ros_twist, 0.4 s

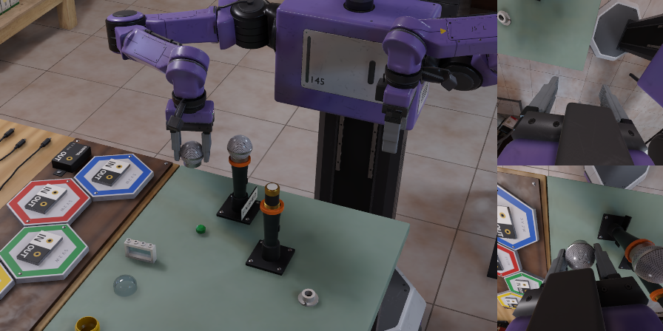R 403 -246 140, 0 0 -100, -31 95 0, 52. L 301 160 232, 0 0 -100, -100 -4 0, 80. Camera 1642 399 1118, -75 -31 -59, -39 92 0

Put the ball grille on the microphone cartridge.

right_twist: {linear: {x: 0.118, y: 0.098, z: 0.112}, angular: {x: 0.00, y: 0.01, z: 0.72}}
right_gripper: {position: 0.048}
left_twist: {linear: {x: 0.000, y: 0.000, z: 0.000}, angular: {x: 0.00, y: 0.00, z: 0.00}}
left_gripper: {position: 0.080}
